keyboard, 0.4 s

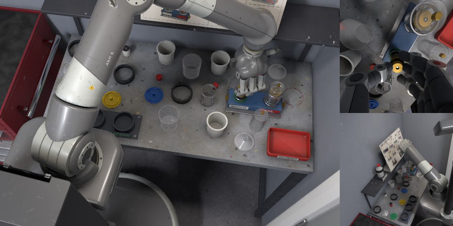R 239 1071 642, 1 100 -6, 27 -6 -96, 20, tips 0 -20 175, 30 13 177, 0 23 179, -30 13 176. Base. Camera 1199, -1 90 45, 100 1 0

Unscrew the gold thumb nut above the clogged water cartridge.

> a2 s2 q47 x15
